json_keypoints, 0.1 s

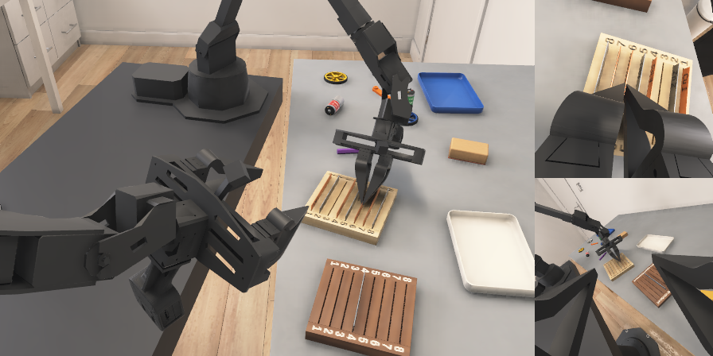R 311 -95 250, 50 81 -31, 82 -56 -13, 66. L 403 197 29, -12 -59 -80, -98 20 0, 0. Camera 394 -475 568, -18 78 -60, 97 23 0
{"right": {"points": [250.8, -191.8, 287.5, 275.5, -70.9, 255.5, 345.9, -118.9, 244.2]}, "left": {"points": [417.4, 268.3, 124.8, 393.1, 199.2, 29.3, 412.6, 195.1, 29.3]}}

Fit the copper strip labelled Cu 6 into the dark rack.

{"right": {"points": [250.9, -191.8, 287.4, 275.5, -70.9, 255.2, 346.0, -118.9, 244.0]}, "left": {"points": [417.0, 268.3, 124.9, 392.6, 199.2, 29.3, 412.2, 195.1, 29.4]}}
